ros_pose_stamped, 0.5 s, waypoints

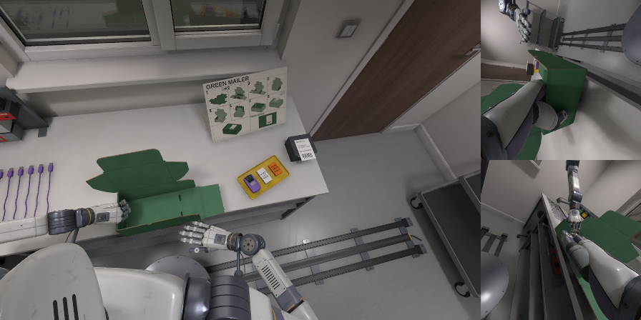R 239 -160 812, 6 35 -93, 16 92 36, 29, tips 55 104 74, 27 143 97, 5 153 102, -17 145 98, -40 123 85. L 352 185 792, 53 -3 -85, 5 100 0, 2, tips 18 -40 122, 21 -60 125, 3 -54 124, -12 -50 121, -27 -55 109. Base. Camera 132 -185 1793, 44 -9 -89, 3 -99 12
right_pose: {position: {x: 0.2393, y: -0.1596, z: 0.8118}, orientation: {x: 0.083, y: 0.980, z: 0.180, w: 0.015}}
right_gripper: {position: 0.0293}
right_thumb: {thumb_x: 0.0552, thumb_y: 0.1039, thumb_z: 0.0738}
right_index: {index_x: 0.0266, index_y: 0.1432, index_z: 0.0971}
right_middle: {middle_x: 0.0048, middle_y: 0.1531, middle_z: 0.1015}
right_ring: {ring_x: -0.0175, ring_y: 0.1448, ring_z: 0.0979}
right_little: {little_x: -0.0400, little_y: 0.1229, little_z: 0.0849}
left_pose: {position: {x: 0.3522, y: 0.1850, z: 0.7919}, orientation: {x: 0.026, y: 0.961, z: -0.006, w: 0.276}}
left_gripper: {position: 0.0015}
left_thumb: {thumb_x: 0.0183, thumb_y: -0.0403, thumb_z: 0.1219}
left_index: {index_x: 0.0212, index_y: -0.0596, index_z: 0.1250}
left_middle: {middle_x: 0.0027, middle_y: -0.0539, middle_z: 0.1239}
left_ring: {ring_x: -0.0120, ring_y: -0.0504, ring_z: 0.1210}
left_little: {little_x: -0.0272, little_y: -0.0548, little_z: 0.1094}
base: {forward: 0.0000, left: 0.0000, turn_left: 0.000}

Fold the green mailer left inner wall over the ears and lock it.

right_pose: {position: {x: 0.2395, y: -0.1595, z: 0.8114}, orientation: {x: 0.083, y: 0.980, z: 0.180, w: 0.015}}
right_thumb: {thumb_x: 0.0560, thumb_y: 0.1035, thumb_z: 0.0739}
right_middle: {middle_x: 0.0048, middle_y: 0.1531, middle_z: 0.1014}
right_ring: {ring_x: -0.0181, ring_y: 0.1446, ring_z: 0.0983}
right_little: {little_x: -0.0403, little_y: 0.1223, little_z: 0.0853}
left_pose: {position: {x: 0.3433, y: 0.1870, z: 0.7825}, orientation: {x: 0.042, y: 0.929, z: 0.015, w: 0.367}}
left_gripper: {position: 0.0000}
left_thumb: {thumb_x: 0.0113, thumb_y: -0.0671, thumb_z: 0.1080}
left_index: {index_x: 0.0203, index_y: -0.0422, index_z: 0.1179}
left_middle: {middle_x: 0.0049, middle_y: -0.0374, middle_z: 0.1140}
left_ring: {ring_x: -0.0115, ring_y: -0.0476, ring_z: 0.1198}
left_little: {little_x: -0.0271, little_y: -0.0548, little_z: 0.1094}
base: {forward: 0.0001, left: -0.0001, turn_left: 0.000}
